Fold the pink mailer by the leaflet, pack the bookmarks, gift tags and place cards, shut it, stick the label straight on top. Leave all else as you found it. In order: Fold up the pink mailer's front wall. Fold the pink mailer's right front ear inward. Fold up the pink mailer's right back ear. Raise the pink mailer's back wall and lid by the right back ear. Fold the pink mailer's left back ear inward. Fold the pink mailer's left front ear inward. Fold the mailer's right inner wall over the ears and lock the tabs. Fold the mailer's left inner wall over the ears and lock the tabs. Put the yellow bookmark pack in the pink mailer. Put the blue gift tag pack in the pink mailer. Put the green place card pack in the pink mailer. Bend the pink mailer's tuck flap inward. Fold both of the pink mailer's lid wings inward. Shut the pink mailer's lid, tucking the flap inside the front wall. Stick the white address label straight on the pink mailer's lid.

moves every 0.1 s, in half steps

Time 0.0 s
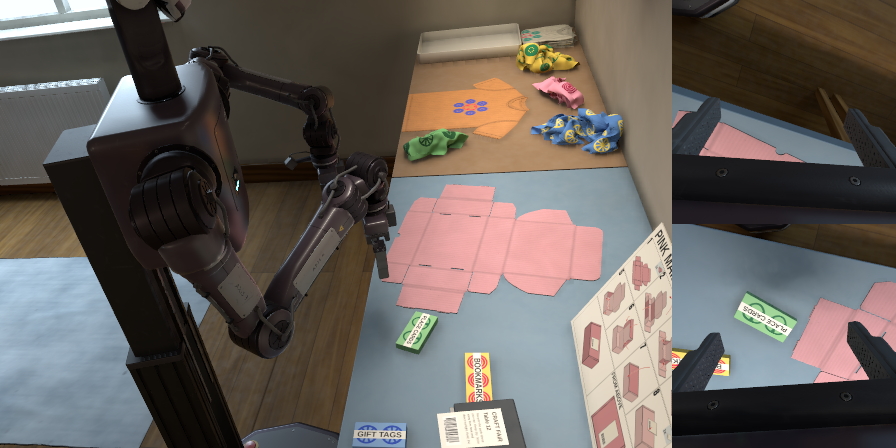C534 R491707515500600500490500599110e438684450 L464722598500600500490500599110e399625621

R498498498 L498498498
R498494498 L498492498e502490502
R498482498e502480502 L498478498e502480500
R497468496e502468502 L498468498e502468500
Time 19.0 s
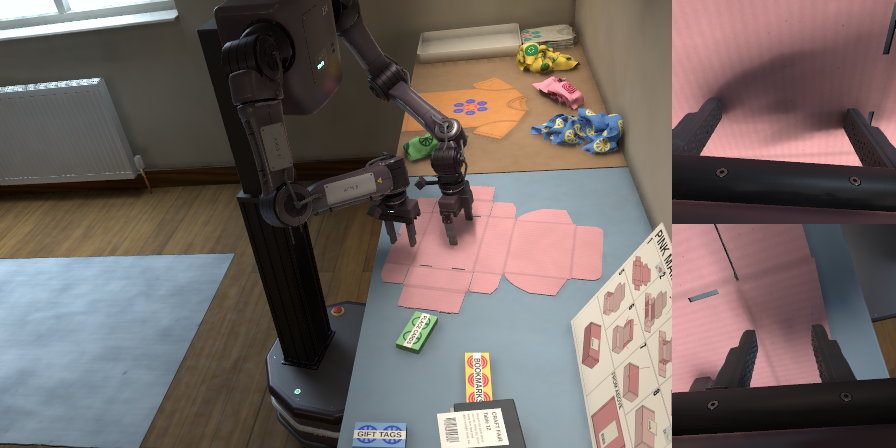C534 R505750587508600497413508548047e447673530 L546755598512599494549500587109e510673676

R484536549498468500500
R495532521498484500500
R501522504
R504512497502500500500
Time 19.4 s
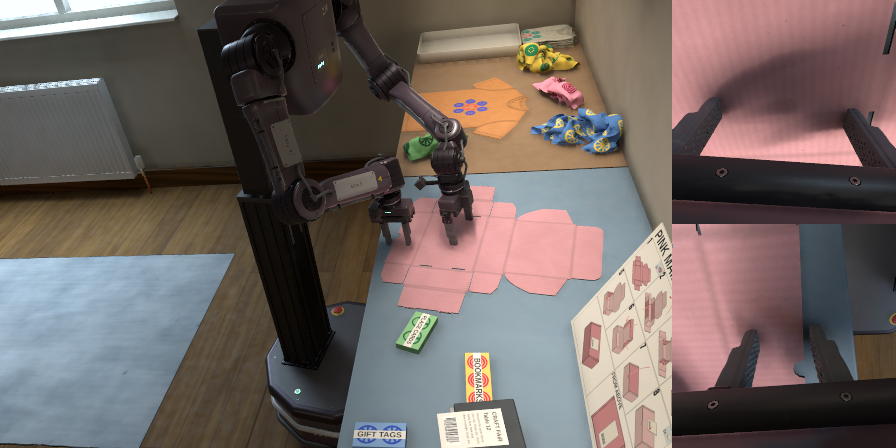C534 R503756593508600496406509534044e453672530 L546755598512599493549500587109e510673676

R508506497
R517506494
R527506490
R529504488
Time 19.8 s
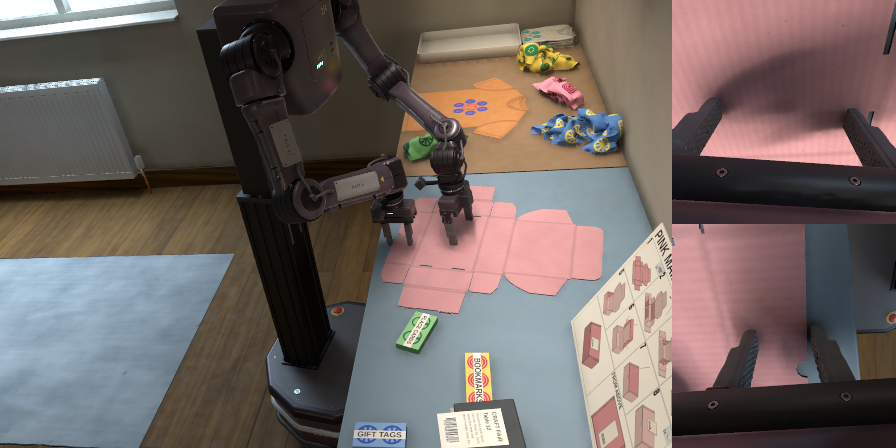C534 R504756593506600498406507533046e454673531 L546755598512599493549500587109e510673676

hold
hold
R523502491497502492500 L488532514
R529502488496502488500 L486532514
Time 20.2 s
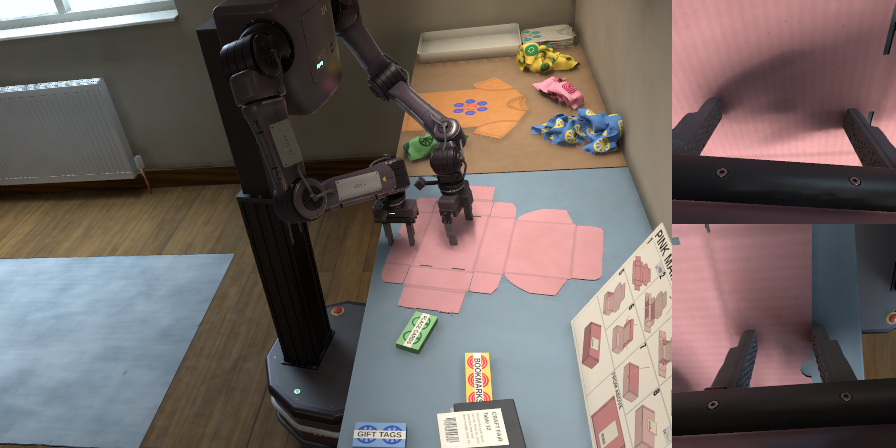C534 R505756593506600498406507533048e454673531 L546755598513599493549500587109e510673676

R531498488496504488506
R533494487496504488500
R531490488
R527484490 L486534514508502503500
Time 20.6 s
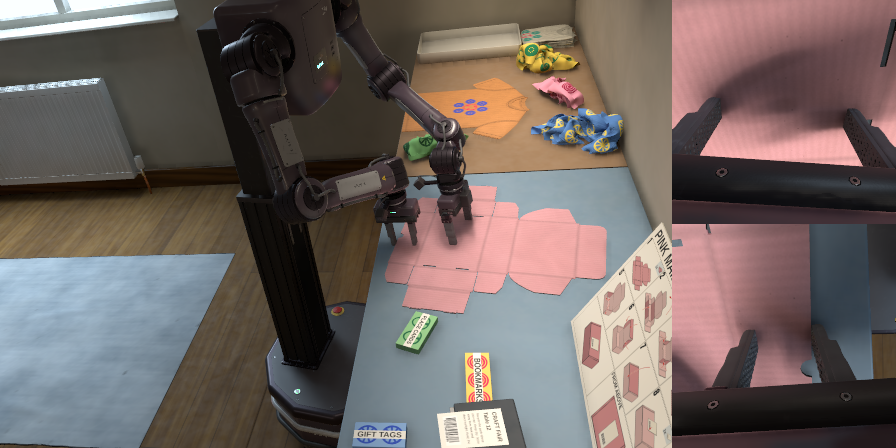C534 R507755592510599496406510533046e454672530 L546755598513599493549500587109e509673677

R496504501500500502500 L506502497500500500500
hold
hold
hold
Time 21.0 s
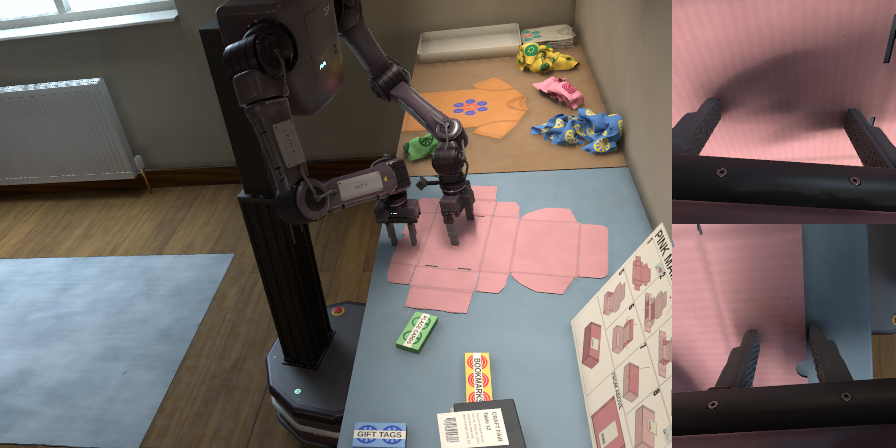C534 R506756592508600497406509533044e454673530 L547755597512599493549500587110e509673676

hold
L487492508505500509500
L478486513513500518500
L470486514518500528500
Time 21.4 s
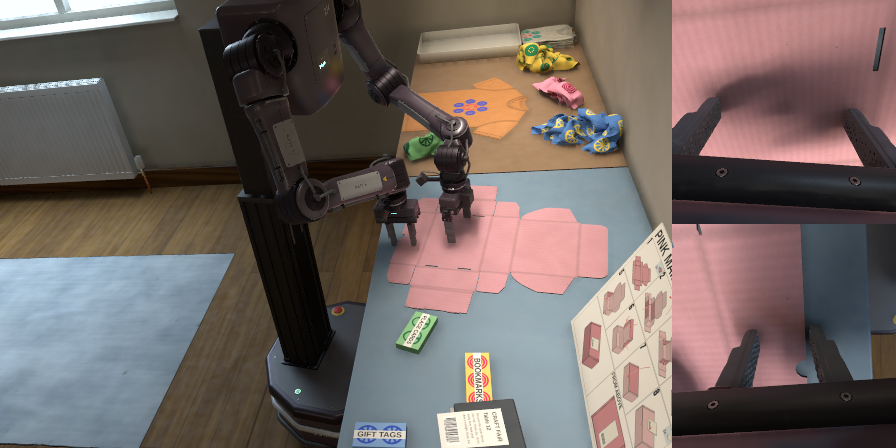C534 R506756592508600497406509533044e454672530 L544753599503600499549499587110e507674672

L464494517523498535500
L462496517523498537500e477500392
L462496517523500537500e478494396
L460506518518502532500e490488425
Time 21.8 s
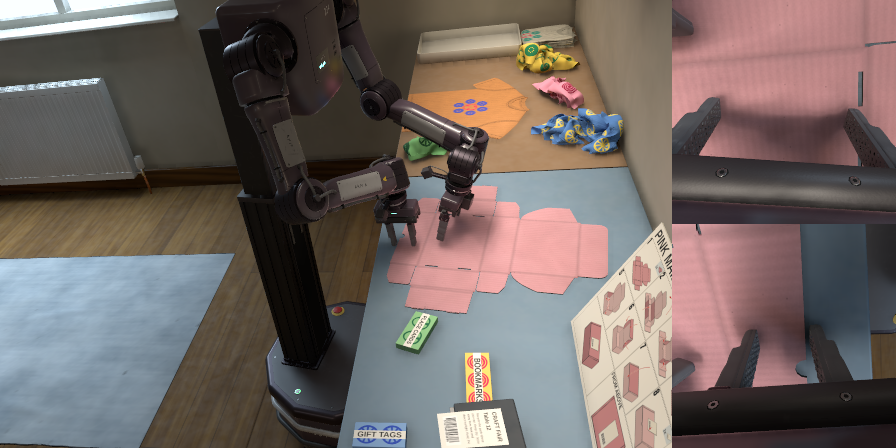C534 R506756592508600497406509533044e454672530 L536753602476596515549499587110e502675651

R500500500 L467516513513500522500e501490464
R504502497500498498500 L480520513508500511500e505498493
R512504496499498496500 L487520510e503502508
R519504491 L486526512e500504516
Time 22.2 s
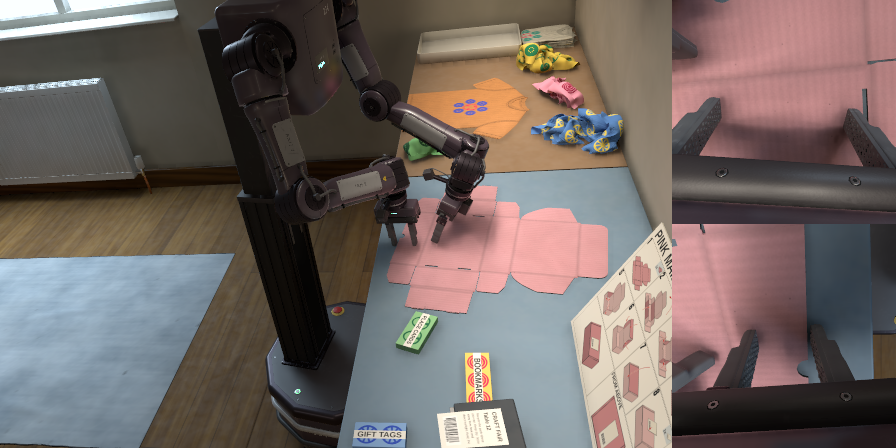C534 R507756592510599497406510532045e455672529 L534755603469594518549500587109e502674647

R529504488499500496500 L484530512e498506516
R527504490
L484530514506500503500
hold
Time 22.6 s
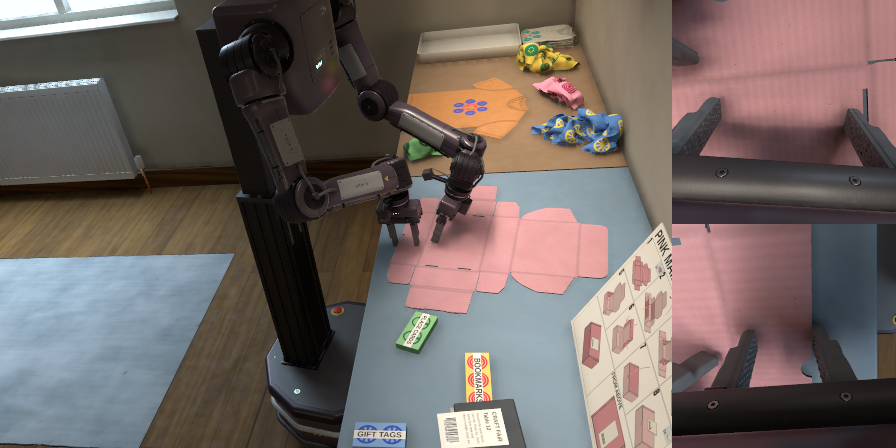C534 R508756591508600498405508531048e455672530 L534755603470594517549500587109e502674647

R523502491
R523502491497502492506
R525500489 L484528512
R529496488497502490500 L484526512
R529492488 Le491506511
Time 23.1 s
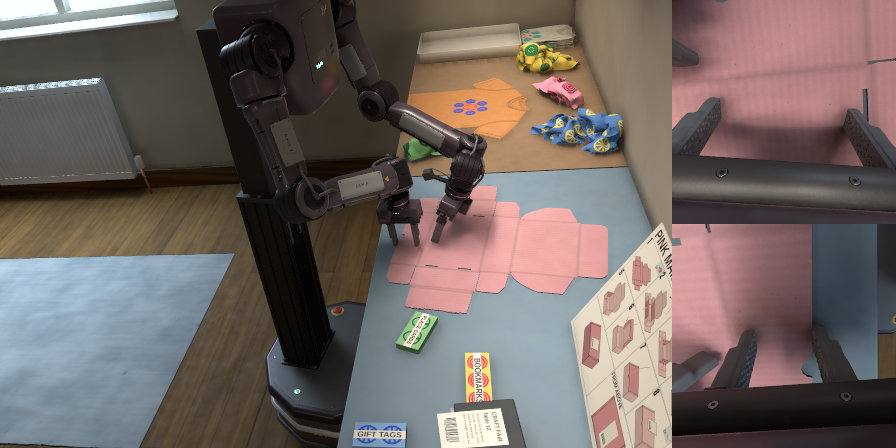C534 R508756591508600498405508532049e455672530 L534755603470594517549500587109e502674647

R529484488
R525478493 L482526515
R523476493
R522474495
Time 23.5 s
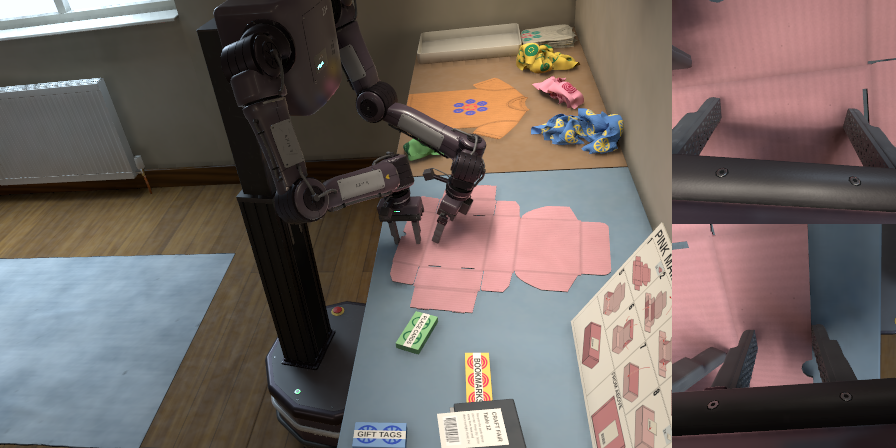C534 R509753590509600497405510531048e455672530 L534755603470594517548500588109e500675647

R520472497499504496500
R518474498
R518478498
R516484498499502496500
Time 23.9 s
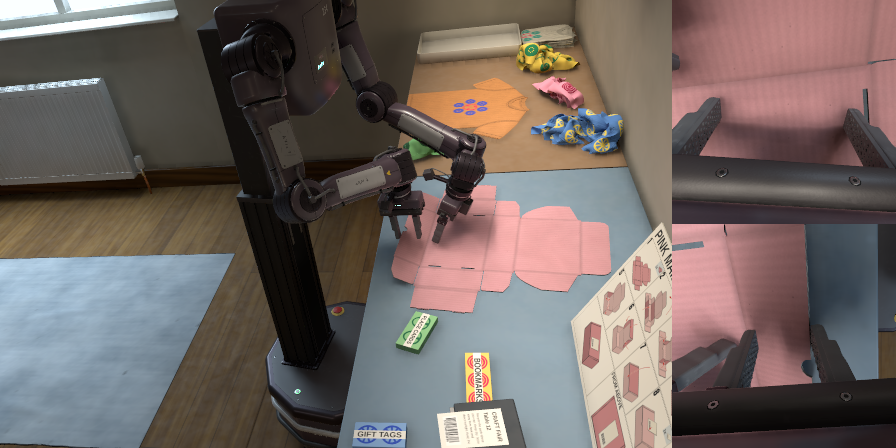C534 R510748590509600497406510532046e453673532 L534755603470594517548500588109e500675647

hold
hold
hold
L487512508502502502500
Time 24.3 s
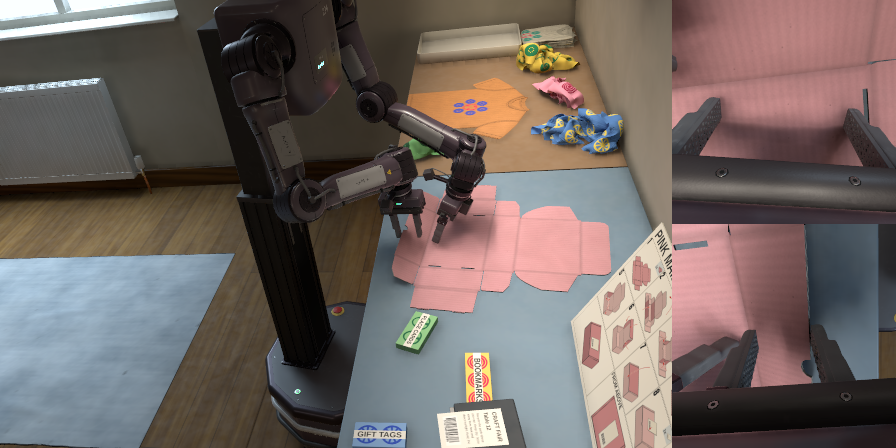C534 R510748590509600497406510531046e453674532 L534755603469594517548500588109e500674647

L497498505500500498500e480506505
L514490498494500489500e480508517
R496500503 L535484493489498477500
R488508504500498500500 L547488492483498468500
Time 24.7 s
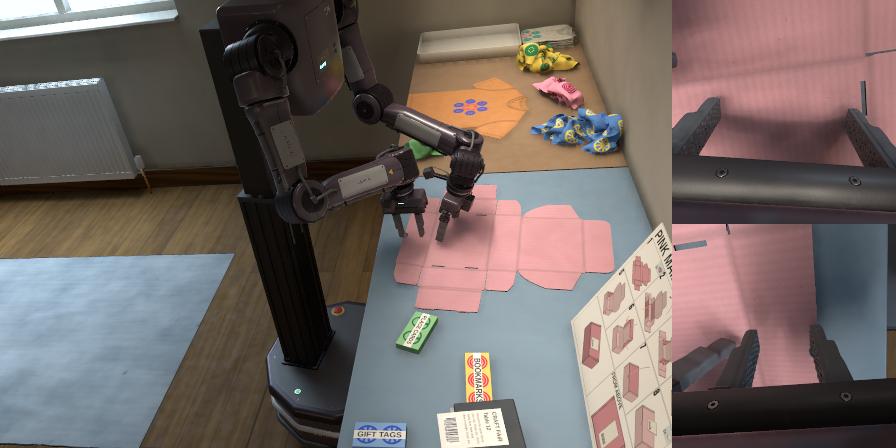C534 R512748590510599497406511532044e453673532 L538753602477597513548500588110e497676651

R482518504500498502500 L553498487478496461500
R479526507500496502500 L554504484476496457500
R479528507500496502500 L548506485476498459500
R486524504 L529512490486500474500
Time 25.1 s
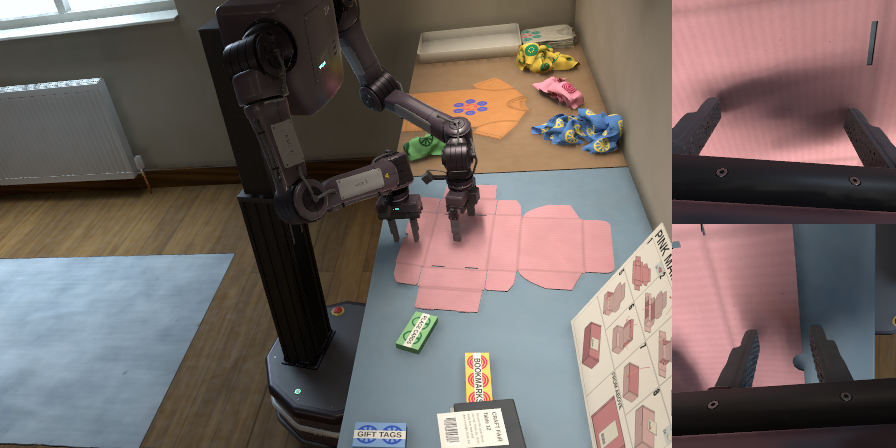C534 R508753591509600497405509530044e454672530 L550754599507600497546500589110e503676672

R494518501 L508520497
R498512498 L498524500
R500508498 L494526503502498498500
R512502496499500496500 L493530505
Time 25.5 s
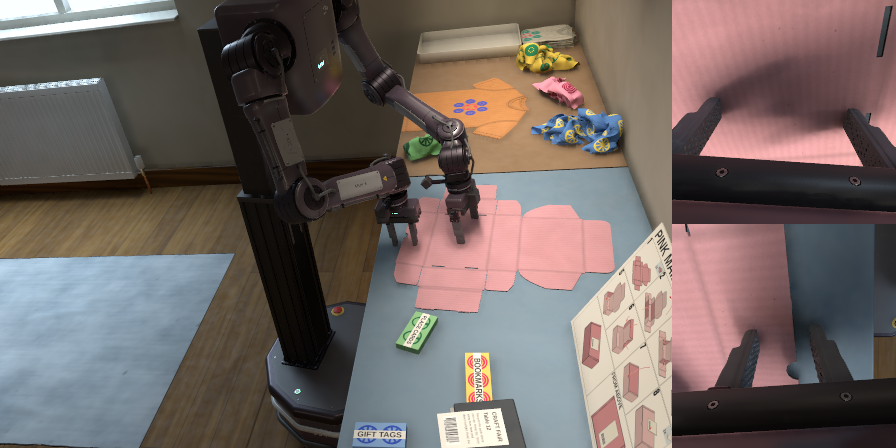C534 R507755591509600497405510530044e455672529 L551755598512599494546500589109e505675674

R521492493499500492500 L491532505502498502500
R521478491498498486500 L489532506
R515466494497498480500
R517458494500498472500
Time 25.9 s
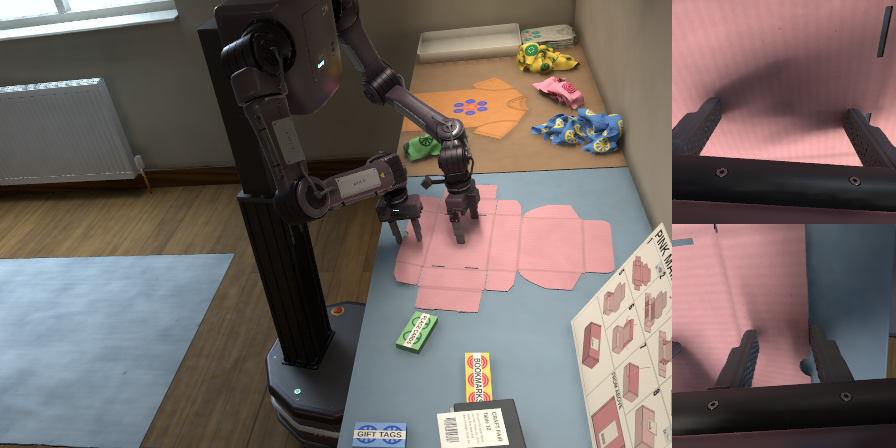C534 R511751590519598496406519528045e456669524 L551755598512599494546500589109e505675674

R523454491503498465500
R531456488505496465500
R538460483505496465500
R547466473505494463500
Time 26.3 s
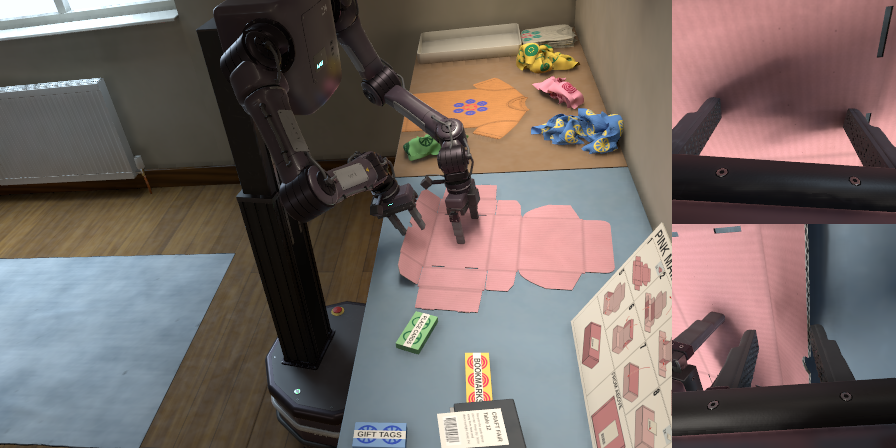C534 R515742589543590500413541526045e464656511 L551755598513599494546500589109e505675674

R550474467505494463500
R553484460503494463500 L491532505
R553494460499494464500 L493530505500498502500
R553508458495496466500e520502513
